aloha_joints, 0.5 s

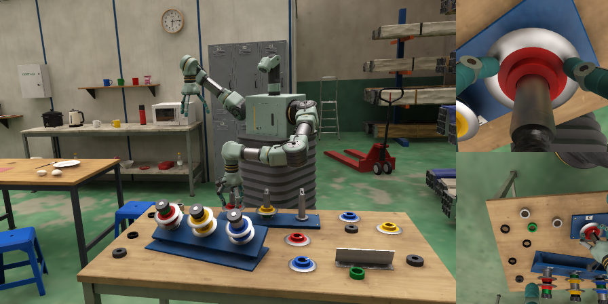R joints -28 133 56 112 -85 111 107, 373 -258 462, 0 0 -100, 0 100 0, 142, tips 0 -82 147, 71 41 147, -71 41 147. L joints 68 28 -83 104 -146 111 -19, 460 100 81, 0 0 -100, 53 -85 0, 67, tips 0 41 146, 37 -22 146, -36 -21 146. Torso joints 440. Base. Camera 1517 1171 647, -68 -70 -21, -71 70 -5
[1.191, 0.486, -1.450, 1.810, -2.543, 1.939, -0.338, 0.47, 0.000, 0.041, 0.146, 0.037, -0.022, 0.146, -0.036, -0.021, 0.146, -0.495, 2.326, 0.981, 1.951, -1.484, 1.943, 1.868, 1.00, 0.000, -0.082, 0.147, 0.071, 0.041, 0.147, -0.071, 0.041, 0.147, 0.440, 0.000, 0.000, 0.000]

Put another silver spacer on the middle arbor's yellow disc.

[1.353, 0.494, -1.416, 1.879, -2.438, 2.063, -0.344, 0.47, 0.000, 0.041, 0.146, 0.036, -0.021, 0.147, -0.036, -0.021, 0.147, -0.494, 2.326, 0.981, 1.952, -1.484, 1.943, 1.868, 1.00, 0.000, -0.082, 0.147, 0.071, 0.041, 0.147, -0.071, 0.041, 0.147, 0.440, 0.000, 0.000, 0.000]
